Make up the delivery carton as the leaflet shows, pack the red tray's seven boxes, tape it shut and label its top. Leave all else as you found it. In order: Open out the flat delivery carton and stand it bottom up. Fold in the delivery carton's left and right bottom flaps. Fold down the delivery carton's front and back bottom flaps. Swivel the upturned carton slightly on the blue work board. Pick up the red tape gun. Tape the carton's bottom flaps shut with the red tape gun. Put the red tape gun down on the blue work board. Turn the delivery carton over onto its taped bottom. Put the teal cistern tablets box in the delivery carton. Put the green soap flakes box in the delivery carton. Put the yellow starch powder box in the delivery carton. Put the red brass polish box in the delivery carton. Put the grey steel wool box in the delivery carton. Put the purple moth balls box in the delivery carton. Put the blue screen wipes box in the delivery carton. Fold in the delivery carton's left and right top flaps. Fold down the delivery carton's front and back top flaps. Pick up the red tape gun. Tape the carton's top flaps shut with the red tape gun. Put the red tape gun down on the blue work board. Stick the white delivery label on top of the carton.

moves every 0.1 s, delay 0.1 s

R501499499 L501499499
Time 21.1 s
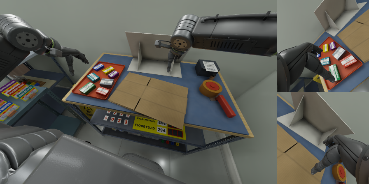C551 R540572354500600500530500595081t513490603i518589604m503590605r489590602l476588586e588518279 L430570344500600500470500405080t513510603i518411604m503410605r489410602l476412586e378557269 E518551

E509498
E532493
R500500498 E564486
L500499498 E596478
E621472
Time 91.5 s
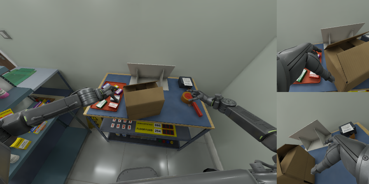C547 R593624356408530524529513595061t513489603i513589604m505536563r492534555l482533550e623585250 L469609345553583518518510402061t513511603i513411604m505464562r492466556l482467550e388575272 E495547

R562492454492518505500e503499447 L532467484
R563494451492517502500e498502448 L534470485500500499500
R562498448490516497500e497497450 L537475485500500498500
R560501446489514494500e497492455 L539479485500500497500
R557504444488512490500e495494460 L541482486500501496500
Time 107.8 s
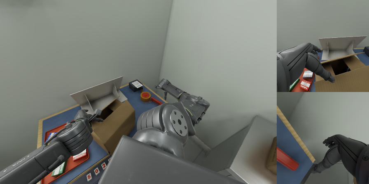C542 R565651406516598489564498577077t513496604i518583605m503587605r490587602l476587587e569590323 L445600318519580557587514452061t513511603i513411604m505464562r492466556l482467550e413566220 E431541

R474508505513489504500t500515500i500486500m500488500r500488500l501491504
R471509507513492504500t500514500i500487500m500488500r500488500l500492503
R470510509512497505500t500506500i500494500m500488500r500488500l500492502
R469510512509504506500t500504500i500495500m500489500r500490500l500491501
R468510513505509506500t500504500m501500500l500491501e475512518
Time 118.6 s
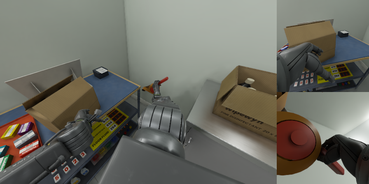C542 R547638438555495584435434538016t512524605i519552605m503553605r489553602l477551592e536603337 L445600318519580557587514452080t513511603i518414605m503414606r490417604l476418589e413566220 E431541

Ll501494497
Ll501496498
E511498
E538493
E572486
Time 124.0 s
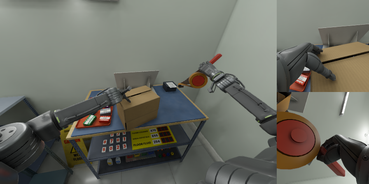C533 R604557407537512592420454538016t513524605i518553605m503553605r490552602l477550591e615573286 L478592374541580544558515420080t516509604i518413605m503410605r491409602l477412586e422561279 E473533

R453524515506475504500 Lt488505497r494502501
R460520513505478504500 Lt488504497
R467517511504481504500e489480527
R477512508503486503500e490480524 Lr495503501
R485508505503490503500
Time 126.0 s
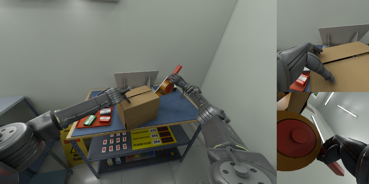C533 R564580422461491592429440464016t513524605i518553605m503553605r489552602l477550591e580581321 L479592374541580544558515420080t513511603i518412605m503410605r489409602l477412586e423561279 E473533

Lt495498500e502512500
Le503526499
Lt498499500r498505501e507540498
Lt496498500e512547497
L500505499t496498500e518548496
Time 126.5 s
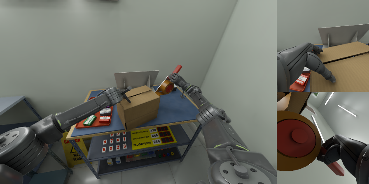C533 R564579422461491592428440464016t513524605i518553605m503553605r489552602l477550591e580581321 L479592373542580544557515419080t515512603i518412605m503410605r490409602l477412586e424572278 E473533

Lr497505502e523547495
Lt497497500e528545494
Lt495496501e526536495
Lt497496501r496506502
Lt497495501
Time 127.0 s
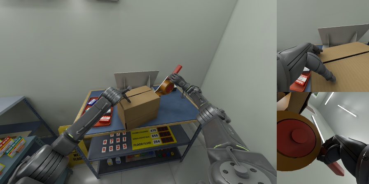C533 R564579422461491592428440464016t513524605i518553605m503553605r489552602l477550591e580581321 L479592373542580544557515419080t516512602i518412605m503410605r490409602l477412586e433588276 E473533

Lt495495501
Lt495494501
Lt495494501
Lt495493501r496507502
hold
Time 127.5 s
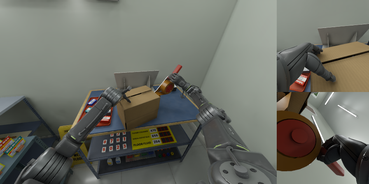C533 R564579422461491592428440464016t513524605i518553605m503553605r489552602l477550591e580581321 L479592374542580543556515419080t516510603i518412605m503410605r490408602l477412586e433588276 E473533

Ri499483493l502496499 Lr495508502
Lr495509502
Lt495496500
Lt495497499
Lr496509502
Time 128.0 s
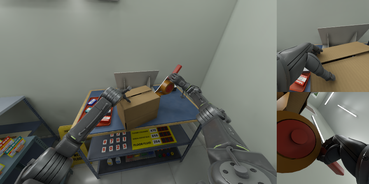C533 R564579422461491592428440464016t513524605i519553605m503553605r489552602l478551591e580581321 L479592374542580544556515419080t516509603i518412605m503410605r490408602l477412586e433588276 E473533

Lt495497500r496510502
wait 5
Lt494496500
hold
Lr496510503
hold
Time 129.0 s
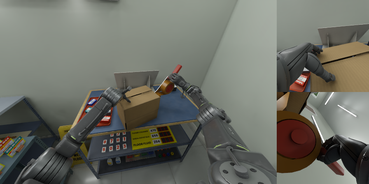C533 R564579422461491592428440464016t513524605i519553605m503553605r489552602l478551591e580581321 L479592374542580544557515419080t516509602i518412605m503410605r489409602l477412586e433588276 E473533

hold
hold
Lr497510502
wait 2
Lt493497500
hold
Lr497509502
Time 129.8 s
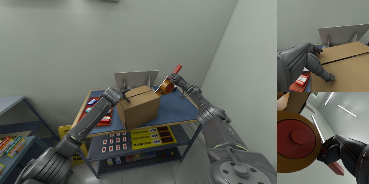C533 R564579422461491592428440464016t513524605i519553605m503553605r489552602l478551591e580581321 L479592374542580544557515419080t515508602i518412605m503410605r489410602l477412586e433588276 E473533

hold
Ri498483494r501497499l500496499
hold
L500506499498500498500
L499507499496500497500r497508502
Le501496502
L500506499497499499500t493498500
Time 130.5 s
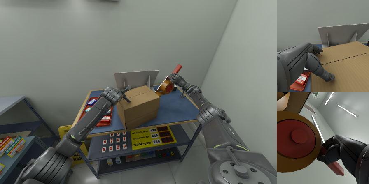C533 R564579422461491592428440464016t513524605i519553605m503553605r490552602l477551591e580581321 L479592374543580542557512419080t515507603i518412605m503410605r490410602l477412586e433587276 E473533

hold
Lr497508502
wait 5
Lr496508502
hold
Ri498483493l501495498
hold
Lt493498500
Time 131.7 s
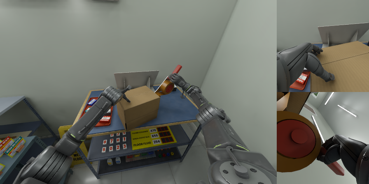C533 R564579422461491592428440464016t513524605i518553605m503553605r490552602l477550591e580581321 L479592374543580542557511419080t514507603i518412605m503410605r490410602l477412586e433587277 E473533

hold
hold
hold
Lr496507502
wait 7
Lr495507502
Lt493498500
hold
hold
hold
hold
hold
R490501494498502505500
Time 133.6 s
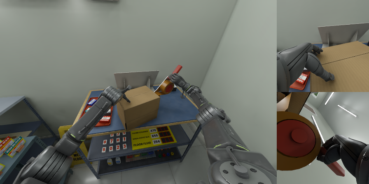C533 R564579422461491592428440464016t513524605i517553605m503553605r490552602l477550591e580581321 L479592374543580542557511419080t514507603i518412605m503410605r489410602l477412586e433587277 E473533

R482503489495503510500
R482503487492502515500
R487500490490501518500
R492499494490500519500
R494498496490500520500i500488495m501496499r500497500l501495499 L499507499
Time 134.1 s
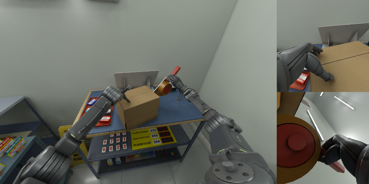C533 R558581419466493594440425472017t508522605i517549604m503552605r490553602l477553591e589589312 L478592374543580542557511419080t513506603i518412605m503410605r489410602l477412586e433587277 E473533

R496496497491501519500t507539481i500491496m501497499 Lr497507503
R496494498492501517500t510540481i500493497r500496499l500493498
R497490498494500512500t513540481i499494498m500498500r500494498l498493498 Lr497507502
R497486498t515540481i499495498 Lt495499500
R498483499t516541481l496493499
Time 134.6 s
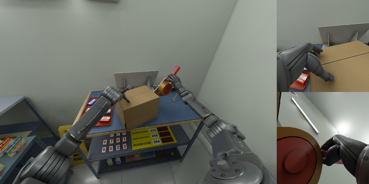C533 R558579418467497595458411482016t503520604i517546603m504552605r490556603l480559591e590592309 L478592374542580542558512419080t513506603i518412605m503410605r489410603l477412586e433587277 E473533

R498482499t518541481r500493498
R498482499i500496498l495493499 Lr498507502
R498483499500500501500t519541480
R499488500503500494500t520541480r499494498l494493499 Lt496498500
R500493500507500487500m499497499
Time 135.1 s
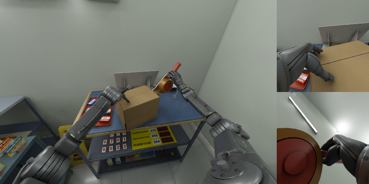C533 R558572418467496594457411482017t504521604i517547603m504552605r491557603l479560591e592589309 L478592374542581542558511419080t513507603i518412605m503410605r489410602l477412586e433587277 E473533

R500496500509499482500t520542479 Lr498507501
R499493499510499479500t518541479i500494498l495493500
R494485497511499477500i500491497m500496499l495494500
R489475493512500476500m500495498r500496499l495494500 Lr498507502
R481466489513500476500t513539479i499488495l496494499 Lt496498500
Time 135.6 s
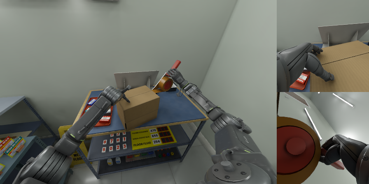C533 R557568418465492593432433469017t512523605i518551605m503553606r490555602l477554591e594582311 L478592374543580541557511419080t513507603i518412605m503410605r490410602l477412586e433587276 E473533

R475461485513500476500t511538480i499487495l496494499
R470464483512499477500
R468470481512499477500
R466476480512499477500
R464480480512500477500
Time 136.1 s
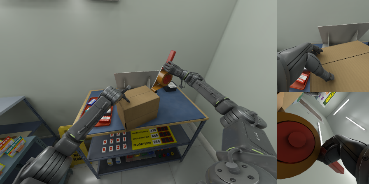C533 R545553412460487591414471458017t515523605i517552605m503553605r490553602l476551591e599571310 L478592374543580541557511419080t514506603i518412605m503410605r490410602l477412586e433587277 E473533

R462485479512500477500t508537480i499485495m500495499r500498500l498497500 Lt495499500
R461488479513499477500 Lr496508502
R461491478512499477500
R460494478512499477500
R460498478512500477500
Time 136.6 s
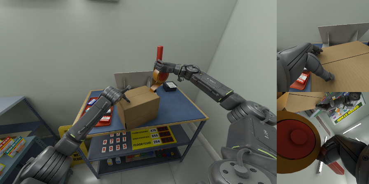C533 R528548402455485588411514457017t515524604i517553605m503553606r490553602l476551592e600565310 L478592374543580541557511419080t514507603i518412605m503410605r490410602l477412586e433587277 E473533

R460502478512499477500t507537481i500484494r500497499l499497499 Lr496507503
R460507478512499477500
R462509479511499479500
R470509484506500489500t506536481l499495499
R479507489501500500500 Lr495508502
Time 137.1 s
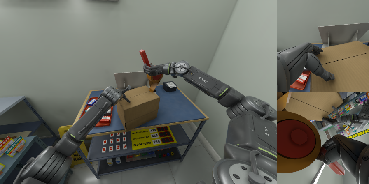C533 R511550393449485585423552463016t514524604i517553605m503553606r489553602l476551592e598562312 L478592374543580542558512419080t514506603i518412605m503410605r490410603l477412586e433587277 E473533

R486506492496500508500
R488506493494499511500 Lr495508501
R492505496495499509500i500486495l500494498
hold
R498502499498500503500i500489496
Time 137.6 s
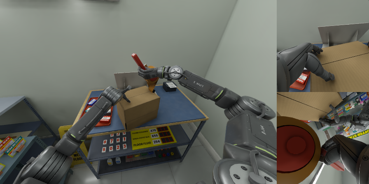C533 R506552390450483585419545461017t510522605i517550605m503553606r489554602l476554592e598563313 L479592374543580542557512419080t514507603i518412605m503410605r490410602l477412586e433587277 E473533

Lr495507502
hold
Rt512539480i500490496
hold
hold
Lt494498500
hold
Lr495507502
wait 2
Rt513539480
hold
R493502497
R485502492
R478502488499500502500 Lr495507502
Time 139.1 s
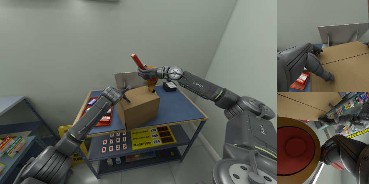C533 R505552389450483585419544461017t510522605i517550604m503553606r489554602l477554592e597564313 L479592374543580541557511419080t514507603i518412605m503410605r490410602l477412586e433587277 E473533

R474501486 L500506499499500499500
R473502486
R473502485t514540479
R480501489
hold
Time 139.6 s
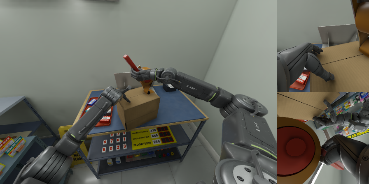C533 R494552383450482585419544462017t511522605i517550604m503553606r489554602l477554592e594563316 L479592374543580542557512419080t514506603i518412605m503410605r489410602l477412586e433587277 E473533

R496501498
hold
hold
R499502500 Lt495499500
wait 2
R499502500
hold
Lr496507503
hold
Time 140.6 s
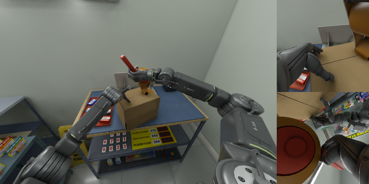C533 R492552382450482585419544461017t511522605i517550604m503553606r489554602l477554592e594563317 L479592374543580542557512419080t514506603i518412605m503410605r489410602l477412586e433587277 E473533

hold
hold
Lr496507501
hold
Rt515540479i500491497r500496499
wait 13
Lt496499500
hold
hold
L500496496506504501500e487499497
L501481491516509505500e470492494
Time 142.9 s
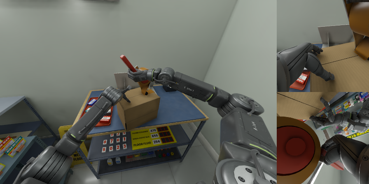C533 R492552382450482585419544461017t512522605i517550605m503553606r489554602l477554592e594563317 L479592374543580542557512419080t514506603i518412605m503410605r489410602l477412586e432587277 E473533

L502476488527515509500r498505501e461496488
L505480487534519511500t500502500r500497499e465509482
Re501498499 L511488480537518514500t502504500r501495499e476524478
L517490471537514517500t502504500r502495499
L525491459532505521500r502497499
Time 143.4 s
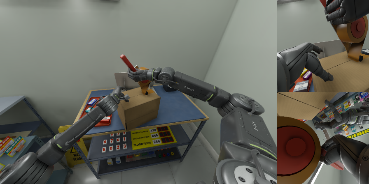C533 R493552382450482585419544461017t512522605i517550605m503553606r489554602l477554592e594562316 L481584369542564565533556424080t511509603i518412605m503410605r487412603l476412586e420591269 E473533

L531493450526495524500t501501500r502498499
L535507460514485526500e529522500
L536527482500477527500e544501518
R494503496 L531545505491475524500e550486527
R484503491499500503500 L524553518489479520500e551487523
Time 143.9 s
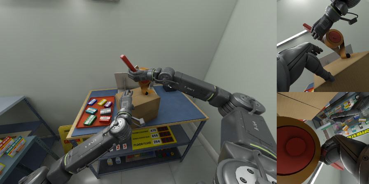C533 R492551382450482585419544461017t512522605i517550605m503553606r489554602l477554592e594562317 L494588356507557582514580442080t513510603i518412605m503410605r489410602l476412586e432598271 E473533

R476503486 L514542517492486512500e539493513
R472502483499500502500t515540478l500493498 L505522508495493506500e522498505
R472501483499500502500 L500507501
R473501484
R475502485
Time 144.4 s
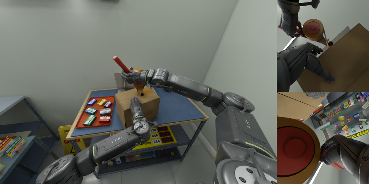C533 R482552376450481585419544462017t512522605i517550605m503553606r489554602l478554591e588565321 L498602361485564575512577437080t513510603i518412605m503410605r489410602l476412586e442596274 E473533

R475502486l499494499
R475502486
R474502485e480510510
R474502485
R474502485
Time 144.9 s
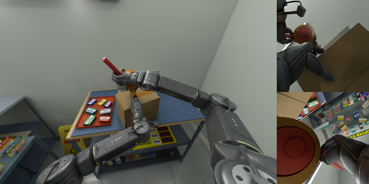C533 R471552370450481585418544462017t512522605i517550605m503553606r489555602l478554592e578569325 L498602361485564575512576437080t513510603i518412605m503410605r489410602l476412586e442596274 E473533

R474502485
R474502485
R472504484499500500500 L500502499
R468507483501500497500e469507509 L500506499
R465512481503500493500e466504509 L500507498
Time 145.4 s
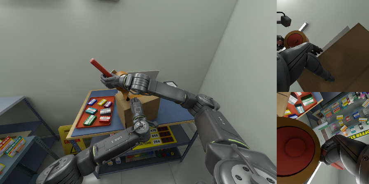C533 R459552363450481584419545462017t512522605i517550605m503553606r489555602l478554592e566572329 L498602361485564575512576437080t513510603i518412605m503410605r489410602l476412586e442597274 E473533

R464516480506500489500e463501508 L500506497
R469516482508500484500e466495507 L500504497
R476516486510501479500e472486507 L500503498
R482514490511501476500
R485513491512501475500 Lm500503501
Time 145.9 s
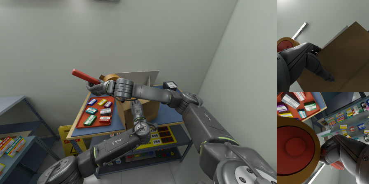C533 R446558356446482582433568471017t513523605i517551605m503553606r489555602l478554592e552567333 L499604360485564575512577437080t513510603i518409603m503408605r489409602l476412586e443597273 E473533

R489509493509501481500 Li500503501m500504501
R494505496505500490500t511538479i499487496m500494498r500496499l498494499 Lm500505501
R498501498501500497500 Li500504501r500501501
Lm500506501
Rt509537480i500485494r500496499l500494499 Lr500501500
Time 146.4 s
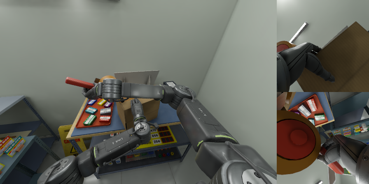C533 R442561354443486581450584480017t516525604i517553606m503554606r489553602l476551591e547563334 L499603360485564575512577437080t513510603i518410604m503408605r489409602l476412586e443597273 E473533

Li500504501m500506501
hold
Lm500506501e502505496
Rt508537480i499486495l500496499 Le507514491
Lm500506501e511522486
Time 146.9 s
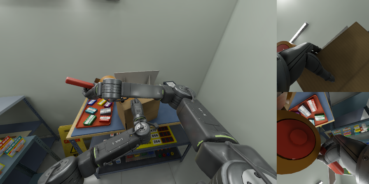C533 R442561354443486581450584480016t516524604i518553605m503553606r489553602l477551592e547563333 L499604360485564575512577437080t513510603i518411604m503409605r489410602l476412586e444599272 E473533

Le511521487
Rt507536481l500495498 Li499504501m500506502
Lm500507502
hold
Lm500507501
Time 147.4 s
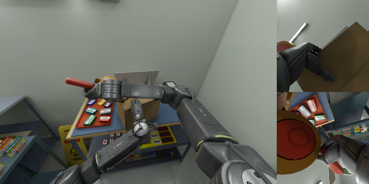C533 R442561354443486581450584480016t515524604i518553605m503553606r489553602l477551591e547563334 L499603360485564576512577437080t513510603i518411604m503410605r489410602l476412586e446604269 E473533

hold
Rt506536481
R496504497502500498500
R489512493506499490500
R483520490510498483500
R481526489511499480500 Li500503500
R482530489511499480500t505536481m500493497r501496499l501495499e471492498 Li500502500m500507500
R485532491510500481500e473484498 Li500502500
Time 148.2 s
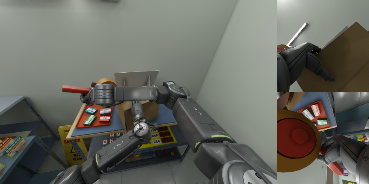C533 R437569351440488579469595490016t516525604i518553605m503553606r489553602l477551591e537561333 L499603360485564576512577437080t513510603i518411604m504410605r489410602l476412586e446604269 E473533

R488532492510500481500e474475496 Li500501500m500507501
R490532493510500481500e475473495 Li500501500m500507501
R492533494510500481500t504535482e473475493 Li500501500
R494533496510500481500e472475491 Li499501500
R495534496510500481500e468477488 Li499500499
